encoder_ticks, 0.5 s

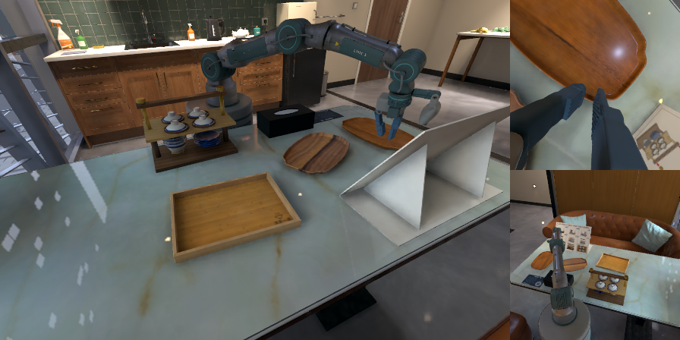R joints -9 66 40 15 74 89, 778 176 800, -3 25 -97, 100 9 0, 17. Torso joints 56. Base. Camera 988 -702 1187, -60 57 -56, 71 71 -3
1951,2801,2502,2222,2884,3058,17,56,0,0,2048

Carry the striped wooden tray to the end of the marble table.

1952,2796,2510,2223,2880,3056,17,56,-29,-79,2049
